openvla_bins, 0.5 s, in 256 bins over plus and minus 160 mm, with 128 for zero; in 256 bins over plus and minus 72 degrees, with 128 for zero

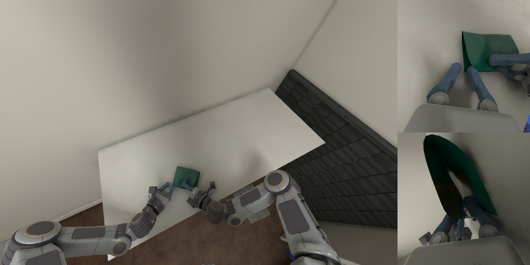R -62 250 623, -70 -30 65, 32 68 66, 1. L -136 254 616, 37 -40 84, 90 38 -22, 12. Base. Head -6 60. Camera 1602, 0 -50 -87

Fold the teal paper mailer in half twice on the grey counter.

128 128 128 128 128 128 0 141 91 116 93 120 142 84 128 128 128 128 128
